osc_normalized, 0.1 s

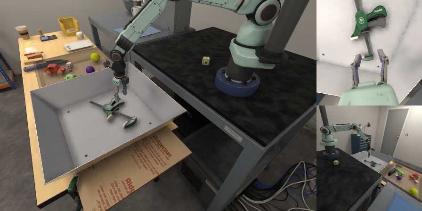R 486 115 129, 12 -4 -99, -27 -96 0, 45. Camera 214 648 581, 14 -73 -67, -98 -19 -1

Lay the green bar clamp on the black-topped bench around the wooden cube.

[0.007, 0.004, -0.066, 0.000, 0.000, 0.000, 0.01]
